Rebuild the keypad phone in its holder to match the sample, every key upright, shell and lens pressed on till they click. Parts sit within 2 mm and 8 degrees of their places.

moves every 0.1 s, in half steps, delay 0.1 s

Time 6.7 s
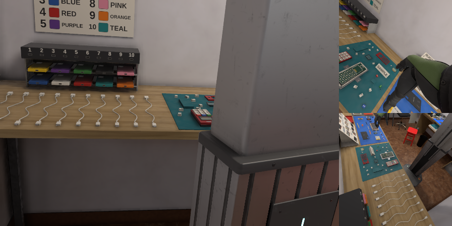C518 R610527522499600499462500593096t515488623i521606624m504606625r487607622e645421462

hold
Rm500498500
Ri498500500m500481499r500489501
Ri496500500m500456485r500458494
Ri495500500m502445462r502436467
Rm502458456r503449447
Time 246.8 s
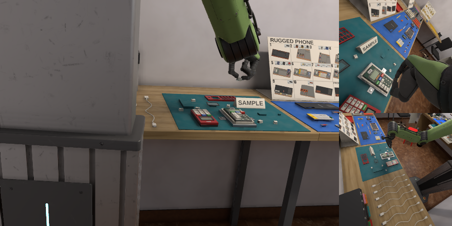C518 R562556512482597482597521513004t517533607i518559608m507545564r490542557e540517446

R510578485506502499500
R515582484
R516576486506500499500
R512560490506500499500
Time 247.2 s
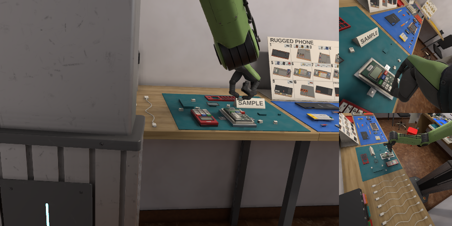C518 R564573509482597485597520513004t517533607i518559608m507545564r490542557e539520441

R505540493
R501518496502500500500
hold
R500500500
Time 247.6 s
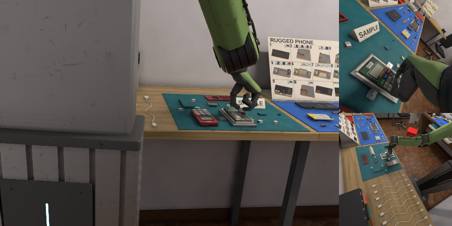C518 R565581508482598488597520513004t517533607i518559608m507545564r490542557e538522438

hold
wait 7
R500504498
R502510498500502500500
R502514500
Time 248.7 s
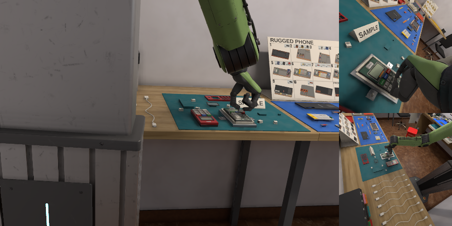C518 R566581508482598488597520514004t517533607i518559608m507545564r490542557e538522438

R502512502
R500510502502500500500
R500508502
R500504500500500500500
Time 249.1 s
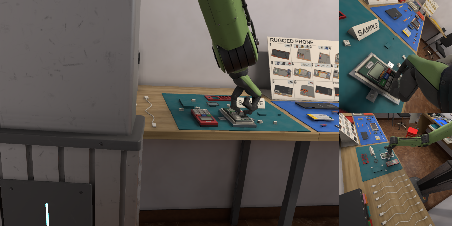C518 R566583508481598488597520513004t517533607i518559608m507545564r490542557e538522439

hold
R500500500
R502500502
hold
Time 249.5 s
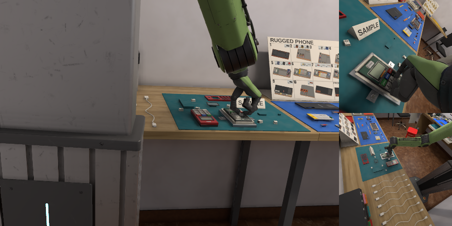C518 R566584508481597488597521513004t517533607i518559608m507545564r490542557e538522439

hold
hold
Rt500502499i501498499
Rt501500500i500499500
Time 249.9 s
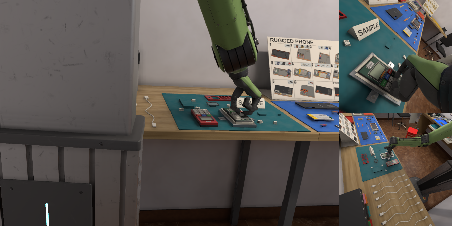C518 R566584508481597488597521513004t517533607i518559608m507545564r490542557e538522439

Rt500498500i500502500
Rt500496501i499503500
Rt499495501i499506500m500500501
Rt500498500i499505500m500499505r500499504
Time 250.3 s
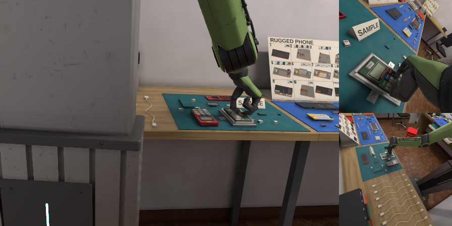C518 R566584508481597488597521513007t517530607i518561608m507545564r490542557e538521439

Rm500499507r500499505
Ri500501499m500499507r500499506
Rt500500499m500500505r500499505
hold
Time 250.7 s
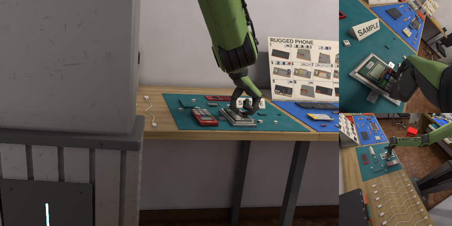C518 R566584508481597488597521513010t517529607i517565608m507543572r490541563e538521439

hold
Rr500500501
Rm500500501
R500494500t500501500i500499500
R498484500
R491480505500494500500
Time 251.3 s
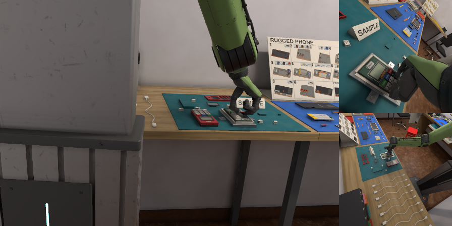C518 R566584508481597488597520513010t517529606i518565608m507544574r490540566e538521439

R480480513502482500500
R470486522504472501500
R467496529506468501500
R465502531508466501500
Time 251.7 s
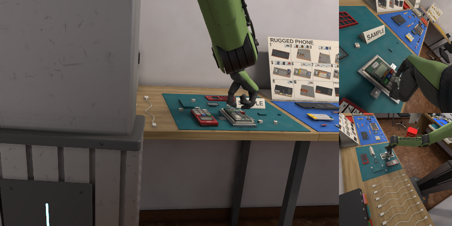C518 R563580511482598488595520524009t517530606i518564608m507543574r490540566e537522438

R465502531508466499500
R463500529508466499500
R463498531510466498500
R463498533510466498500
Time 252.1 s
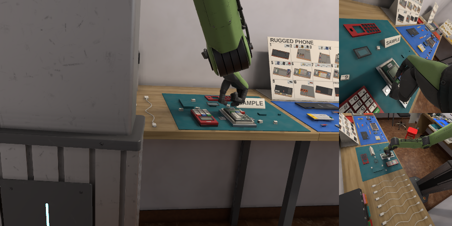C518 R556580518485598489585518549009t517530606i518564608m507543574r490540566e534524438

R461500533509466497500
R461498531509466495500
R459498528509466495500
R457500528509468495500
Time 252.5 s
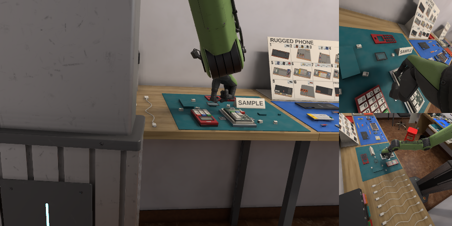C518 R548580525490599493570512570009t517530606i518564608m507543574r490540566e530526437

R457500532509468493500
R457500534511466494500
R457504532511468492500
R464514527507474493500
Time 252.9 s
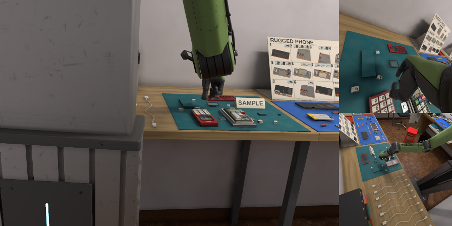C518 R540580532496600498551504586009t517530606i518564608m507543574r490540566e525527438

R477528521503484496500
R486530512500492500500
hold
hold
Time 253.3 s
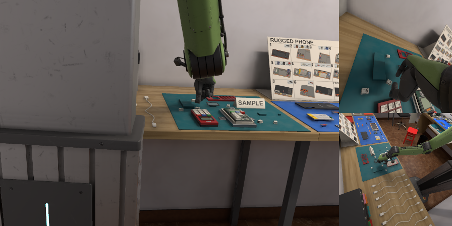C518 R535584536499600500539500592009t517530606i518564608m507544574r490540566e521527441

R500500500
hold
hold
hold
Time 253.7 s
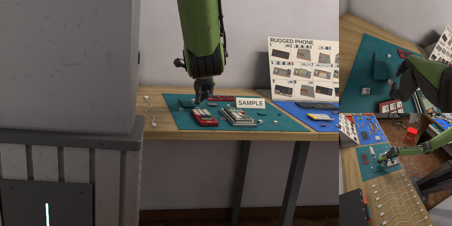C518 R534585536499600500538500592009t517530606i518564608m507543574r490540566e521527441

hold
R496514501
R493528503500500502500
R493526503
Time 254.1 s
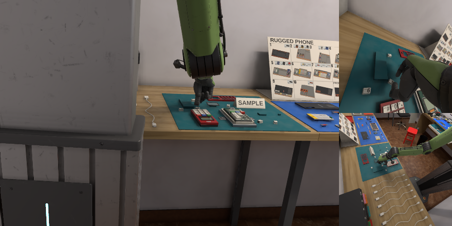C518 R534587537498600500538501592009t517530606i518564608m507544574r490540566e521527441

R498516502
R500508500500500500500
hold
hold
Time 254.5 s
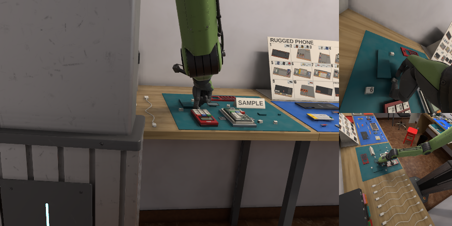C518 R533590537497600500538501592009t517530606i518564608m507544574r490540566e520527443

R500502500
R500506500
R500504500
hold
hold
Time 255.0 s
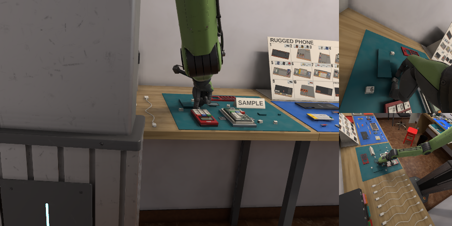C518 R533591537497600500538501592009t517530606i518564608m507544574r490540566e519527443

Rt500504500i500495500
hold
Rt500504500i500495500
Ri501495500
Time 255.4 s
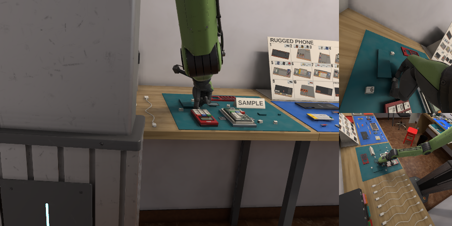C518 R533591537497600500538501592004t517533606i518560608m507543574r490540566e519527443

Rt500502500i501495500
Rt500502500i501495500
Rt500499499i500499499
Rt500501498i500497498m500500498r500500499
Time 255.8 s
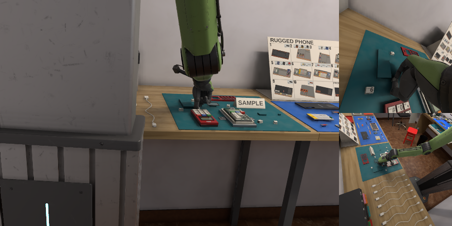C518 R533591537497600500538501592001t517534607i519556609m507544574r490540566e519527443

Rt501502498m500500497r500500497
Rt501504499i501497499m500500497
Ri501496498m500500497r500500497
Rm500500497r500500497
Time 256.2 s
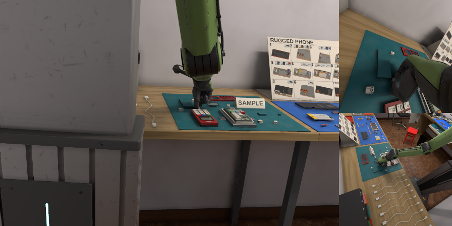C518 R533591537497600500538501592001t518534606i519556608m507544571r490540563e519527443

Rm500500497
Rm500500497r500500497
hold
R500494500502498498500m500500497r500501498
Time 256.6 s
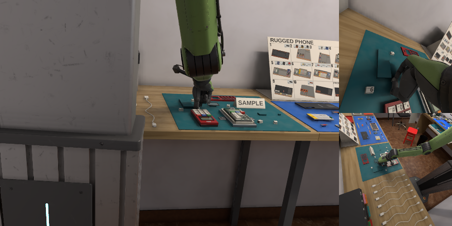C518 R533591537497600500538501592001t518534606i519556608m507544567r490540560e519527443

R498482500503496496500
R504464499505498497500
R512448498506506499500m500501499r500501499
R520450491503516505500
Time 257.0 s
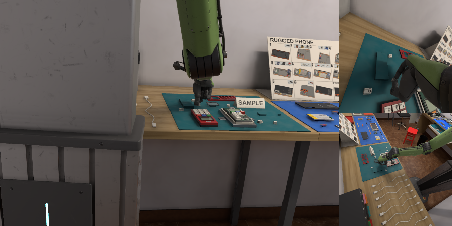C518 R534585537499600503537498593001t518534606i519556608m507544565r490541558e520528441

R523472481499526510500
R526492478496532514500
R525498480496536516500
R527500482498536514500
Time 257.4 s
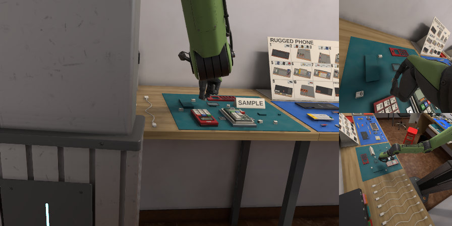C518 R539580533492600503555502583001t518534606i519556608m507545564r490542558e524528438

R527500484498534514500
R525500483496536512500
R527498484496536512500
R527498484497536510500
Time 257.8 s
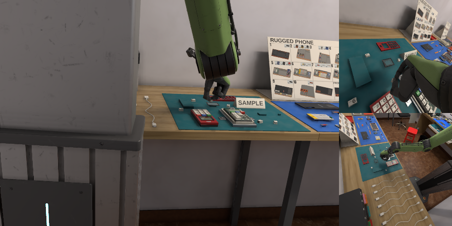C518 R544580529483598504575510566001t518534606i519556608m507545564r490542558e528527437

R525498483499536510500
R522498485499536510500
R522500485497538510500
R522500485497538508500
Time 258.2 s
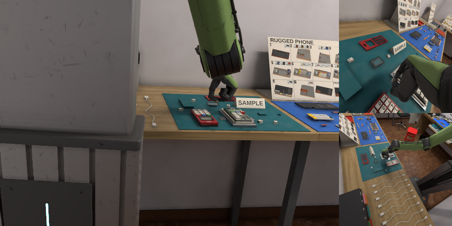C518 R548580526477597509589517543001t518534606i519556608m507545564r490542558e530526438

R518500485499536508500
R517500484499536506500
R518500487499538506500
R518500489497538506500
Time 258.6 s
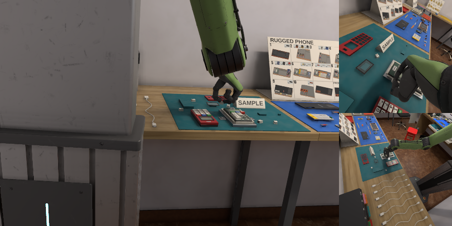C518 R552580523475596514596523517001t518534606i519556608m507545564r490542558e532525439

R516500488497536506500
R514500488497536504500
R514500488499538504500
R514500486500538502500
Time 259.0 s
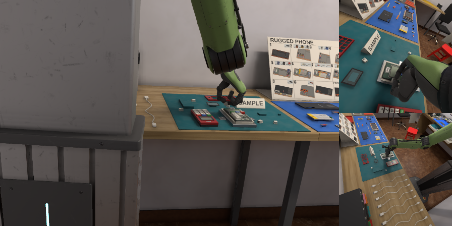C518 R555580521476595520596527489001t518534606i519556608m507545564r490542558e532523441

R512500486498538502500
R512500486498538502500
R512498488500538500500
R514498488500538500500
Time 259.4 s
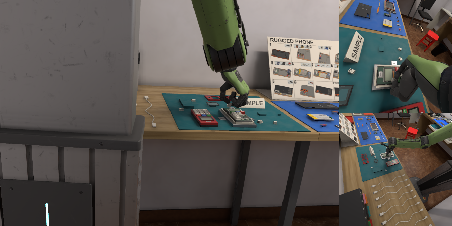C518 R558580519481595526588528462001t518534606i519556608m507545564r490542558e533522443

R512498488498538500500
R512498488498538498500
R512500488498538498500
R510500487499538496500
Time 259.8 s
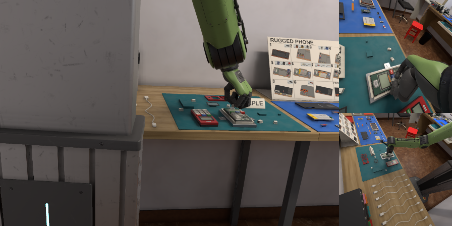C518 R560580516489595530574528439001t518534606i519556608m507545564r490542558e533521446

R508500487501538496500
R510500487501538496500
R510500487499536496500
R510498487499536494500
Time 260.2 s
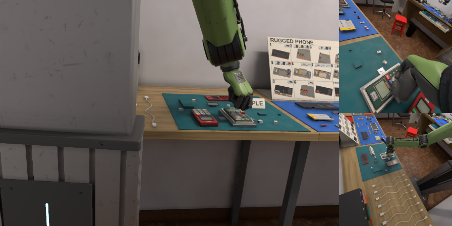C518 R563580514501595532554526420001t518534606i519556608m507545564r490542558e533520448

R512498490501538492500
R514500488501538492500
R514500488501536492500
R514502490501534490500
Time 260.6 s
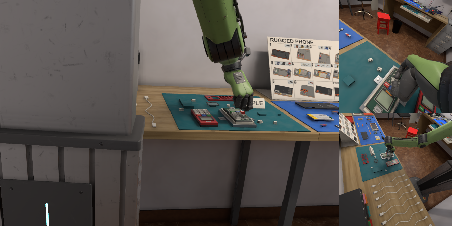C518 R566580512515594530531524408001t518534606i519556608m507545564r490542558e533518451

R512510490503532490500
R507510491503522494500
R503504496
R500500500500502500500
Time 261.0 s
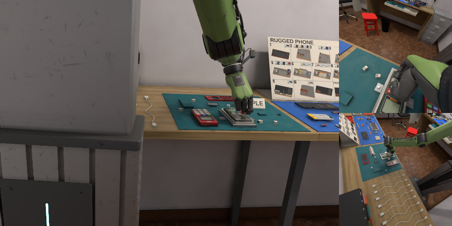C518 R569581510525593528514525404001t518534606i519556608m507545564r490542558e533517453

R500500500
hold
hold
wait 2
R498506500504500499500
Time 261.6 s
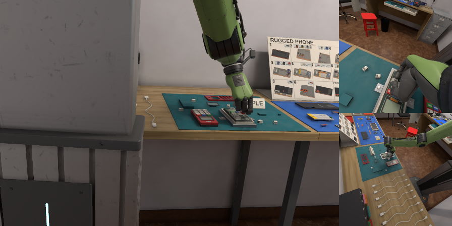C518 R569581510525593528514525404001t518534606i519556608m507545564r490542558e533517453

R498512498509500497500
R500516498
R500516498
R500512502
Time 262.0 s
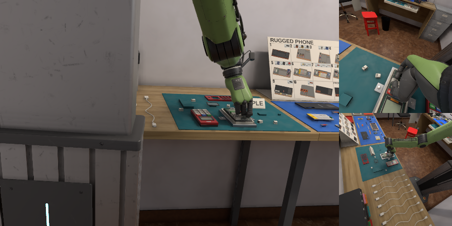C518 R569584510527591531514528405001t518534606i519556608m507545564r490542558e533518452

R500508502
hold
hold
R499502496
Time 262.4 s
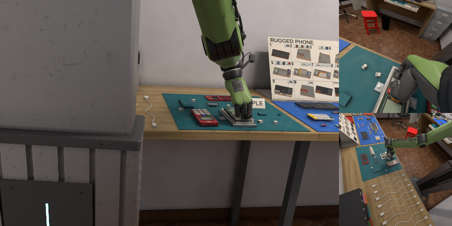C518 R569585510526591531514528405001t518534607i519556608m507545564r490542558e532518452

hold
R499502496
hold
hold
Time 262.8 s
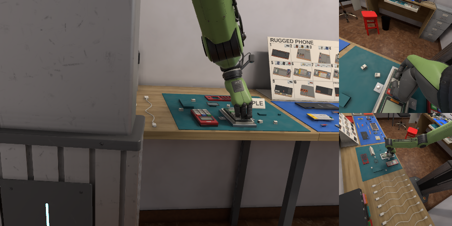C518 R569585509526591531515528405001t518534607i519555607m507545564r490542558e532518452

hold
Rt500502499i500499500
Rt500501500i500501500
Rt500498500i500502500
Rt500496501i500503500
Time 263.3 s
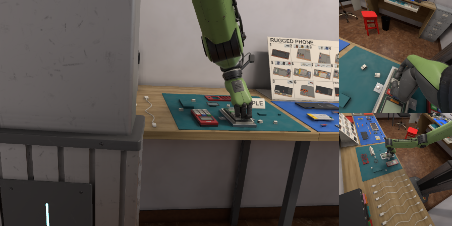C518 R569585509526591531514528405001t518533607i519555608m507545564r490542558e532518451

Rt500495500i499505500
R500500500t500498500
Ri499506501
Ri499506502
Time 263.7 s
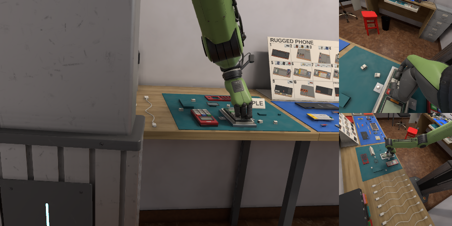C518 R569585510526591531515528405006t518529607i519557606m507545564r490542558e532518452

Ri499506502
Ri499506503
Ri499506503
Ri499506503
Ri499507502
R509498497498496500500t499503499i499505502m500498508r500497507
R521486495493486503500
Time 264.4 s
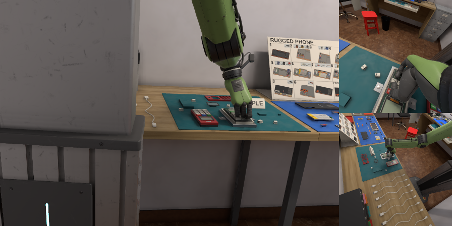C518 R569585510526591531515528405007t518530607i519560607m507545565r490542558e533518452

R533476499489478504500m499499508r500499507
R538466502487472506500t500501500i500498500m499501504
R542462500485470508500i500498499
R543462498485468508500i500498499
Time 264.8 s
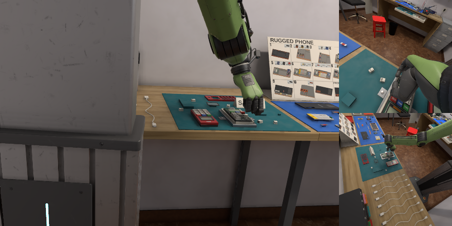C518 R576580508518595526530520407005t517533606i518563609m506543574r490540566e536516452

R543462496485468508500
R541462496485470508500
R541462496487470508500i500499500
R541462494487468506500
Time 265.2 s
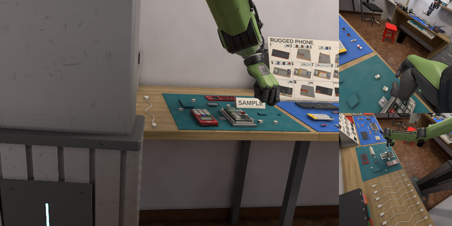C518 R584572507507598518550512414005t517533607i518562608m506543574r490540566e542512453

R539464494487468508500
R539464496487468508500
R539464498487468508500
R539464498489468508500
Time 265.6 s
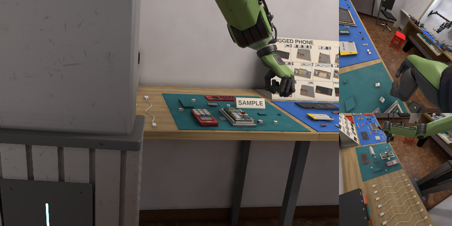C518 R593564506497600509569508428005t517533607i518562608m506543574r490540566e548507453

R539466498489470506500
R535472497491474505500
R525480498493482503500
hold
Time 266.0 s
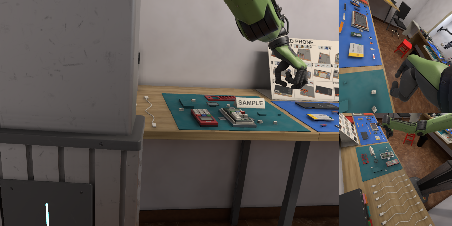C518 R600557505492600500582507443005t517533607i518562608m506543574r490540566e552503453

R502498500500498500500
hold
R498500500
R498500500500500500500 B501500504
B505500517
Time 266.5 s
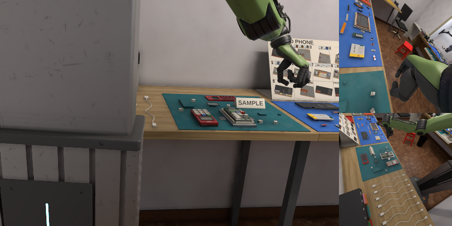C518 R601557505492600499583506445005t517533607i518562608m506543574r490540566e553502453

B510500536
R495500505 B514501552
B516501560
B517501561
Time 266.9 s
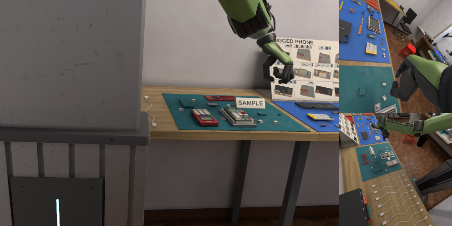C518 R590557521491600498588507453005t517533607i518562608m506543574r490540566e547502465

R500498498 B515501556
B512501545
B508500528
hold
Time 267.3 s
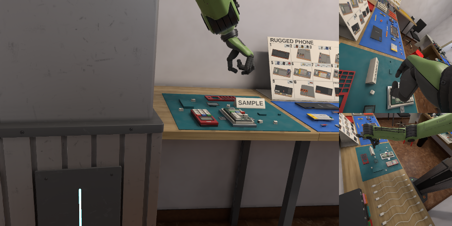C518 R566557548492600497595507468005t517533607i518562608m506543574r490540566e533502486

R505500497
hold
hold
hold
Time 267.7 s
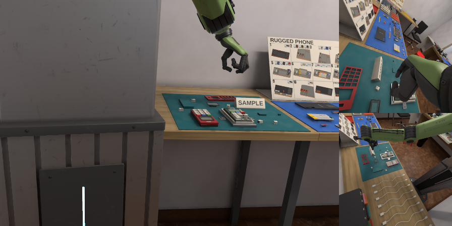C518 R564557550492600497595506470005t517533607i518562608m506543574r490540566e532502488

R498500502
R500504500
R500516498e500518500
R500532498e500536500
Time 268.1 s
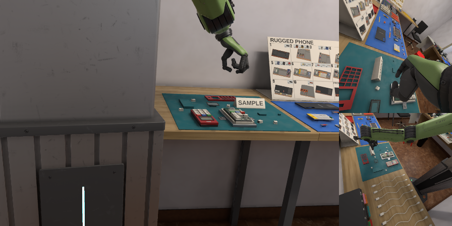C518 R564557551492600497595506470005t517533607i518562608m506543574r490540566e532502488

R500546500e500544500
R500552502e498542500
R500550502e498542500
R500544500e500544500
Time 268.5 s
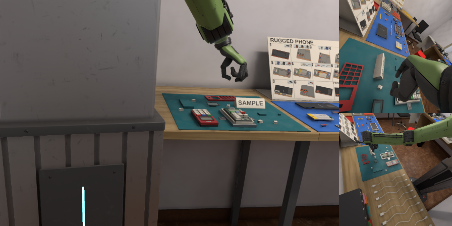C518 R564566551492600497595507470005t517533607i518562608m506543574r490540566e531511488

R500542500e500544500
R500544500e500544500
R500544500e500544500
R500542500e500544500
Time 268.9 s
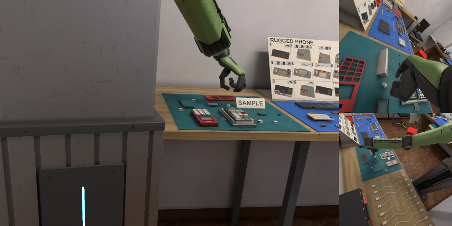C518 R564576551492600497595507470005t517533607i518562608m506543574r490540566e531520488

R500536500e502542500
R500526500e502538500
R500512500
R498502500
